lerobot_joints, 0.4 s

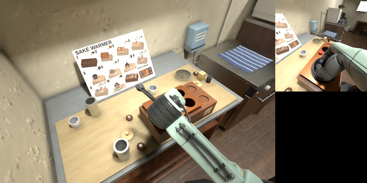R joints 46 -1 122 -42 -99 97, 281 -420 144, 25 -40 -88, -85 -52 -1, 15, tips 20 33 148, 21 79 150, 8 54 76, -13 52 68. Torso joints 749. Base. Camera 391 -29 651, -3 -69 -72, -99 11 -7
{"j1.pos": 46.1, "j2.pos": -0.8, "j3.pos": 121.7, "j4.pos": -42.2, "j5.pos": -98.9, "j6.pos": 96.8, "grip.pos": 13, "thumb_x.pos": 20.3, "thumb_y.pos": 32.5, "thumb_z.pos": 148.2, "index_x.pos": 21.3, "index_y.pos": 78.7, "index_z.pos": 150.1, "middle_x.pos": 8.4, "middle_y.pos": 54.5, "middle_z.pos": 75.9, "ring_x.pos": -13.4, "ring_y.pos": 52.0, "ring_z.pos": 67.6, "t1.pos": 748.7, "forward.pos": 0.0, "left.pos": 0.0, "turn_left.pos": 0.0}

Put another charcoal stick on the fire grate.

{"j1.pos": 51.1, "j2.pos": 3.0, "j3.pos": 126.2, "j4.pos": -40.9, "j5.pos": -103.4, "j6.pos": 85.6, "grip.pos": 30, "thumb_x.pos": 19.7, "thumb_y.pos": 19.2, "thumb_z.pos": 148.3, "index_x.pos": 20.2, "index_y.pos": 90.7, "index_z.pos": 150.1, "middle_x.pos": 8.4, "middle_y.pos": 53.4, "middle_z.pos": 86.8, "ring_x.pos": -13.4, "ring_y.pos": 49.4, "ring_z.pos": 77.1, "t1.pos": 748.7, "forward.pos": 0.0, "left.pos": 0.0, "turn_left.pos": 0.0}
